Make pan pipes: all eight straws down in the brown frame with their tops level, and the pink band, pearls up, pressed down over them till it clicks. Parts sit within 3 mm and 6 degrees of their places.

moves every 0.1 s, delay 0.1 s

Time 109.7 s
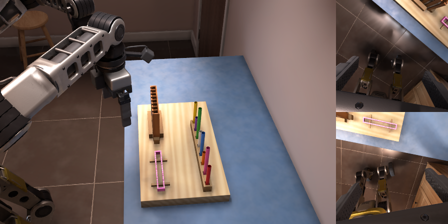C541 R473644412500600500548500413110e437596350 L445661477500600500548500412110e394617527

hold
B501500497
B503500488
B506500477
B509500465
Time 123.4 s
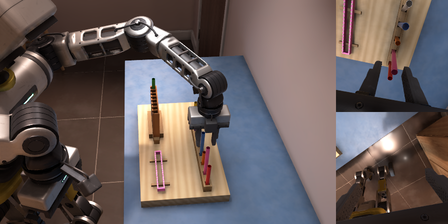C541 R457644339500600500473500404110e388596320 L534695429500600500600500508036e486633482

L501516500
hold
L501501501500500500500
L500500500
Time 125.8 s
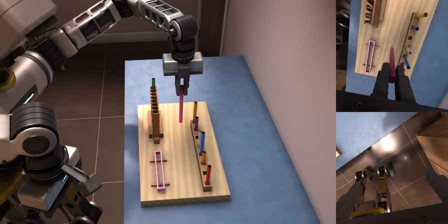C541 R457644339500600500473500404110e388596320 L514668461501600500600499508011e471620519

L479493548
L479494548
L478495548
L477497545
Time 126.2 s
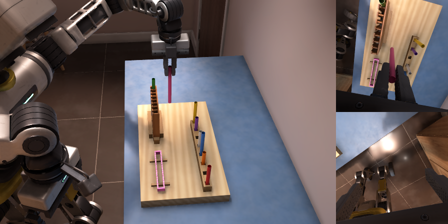C541 R457644339500600500473500404110e388596320 L506665482501600500600499508011e459626535

L476499540
L478502531
L482504519
L489503508
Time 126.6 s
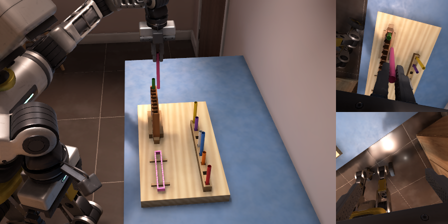C541 R457644339500600500473500404110e388596320 L496664499501600499600500508011e447635546

L495502502
hold
hold
hold
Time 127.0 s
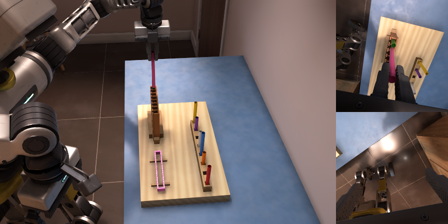C541 R457644339500600500473500404110e388596320 L493665501500600500600500508011e444638548

L500506500
L500513500
L500524500
L500532500
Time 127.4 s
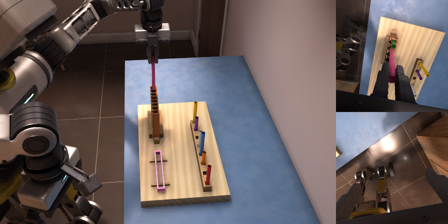C541 R457644339500600500473500404110e388596320 L493669501500600500600500508011e444638548

L500537500
L500539500
L500539500
L500536500
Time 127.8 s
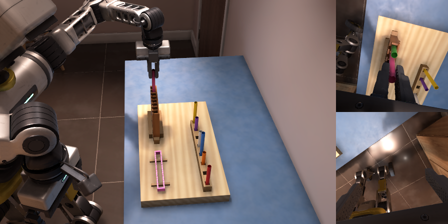C541 R457644339500600500473500404110e388596320 L493685501500600500600500508011e441643550

L500528500
L500518500
L500509500
hold
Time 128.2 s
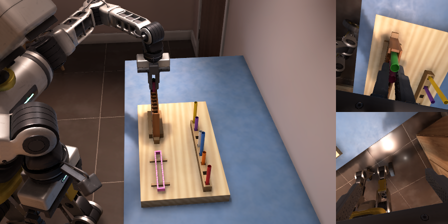C541 R457644339500600500473500404110e388596320 L493696501500600500600500508011e440645550

hold
L500500500500500500525
hold
hold
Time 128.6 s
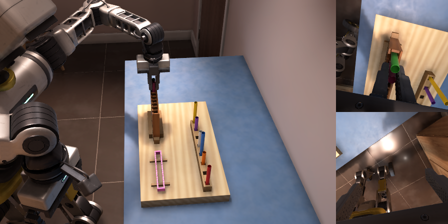C541 R457644339500600500473500404110e388596320 L493696501500600500600500508028e440645550

hold
L500498500
L500489500
L501479499
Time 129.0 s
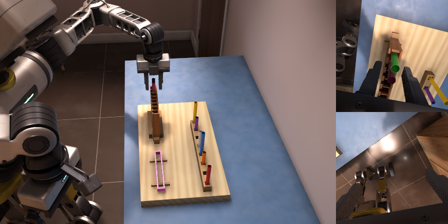C541 R457644339500600500473500404110e388596320 L493695501500600500600500508036e440645550

L506471492
L513468483e520477489
L523478470e532470481
L531491461
